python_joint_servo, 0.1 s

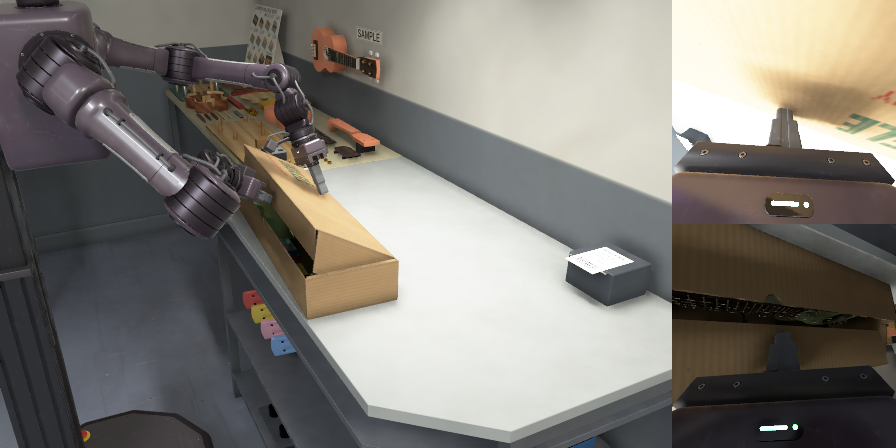R joints 44 39 -94 117 17 -54 58, 456 29 140, 71 39 -58, -48 88 0, 0. L joints 70 25 -78 73 -63 -12 132, 602 34 137, 23 -34 -91, -1 94 -35, 0. Torso joints 805. Base. Camera 112 -1291 683, 33 85 -41, 93 -38 -2
right.servo_j([0.773, 0.677, -1.638, 2.045, 0.290, -0.949, 1.006])
right.gripper.move(0.000)
left.servo_j([1.222, 0.438, -1.369, 1.270, -1.096, -0.211, 2.303])
left.gripper.move(0.000)
torso.move(0.805)
base.move(0.000, 0.000, 0.000)

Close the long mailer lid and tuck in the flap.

right.servo_j([0.787, 0.660, -1.698, 2.018, 0.359, -0.931, 0.986])
left.servo_j([1.206, 0.432, -1.382, 1.256, -1.093, -0.208, 2.293])
torso.move(0.804)
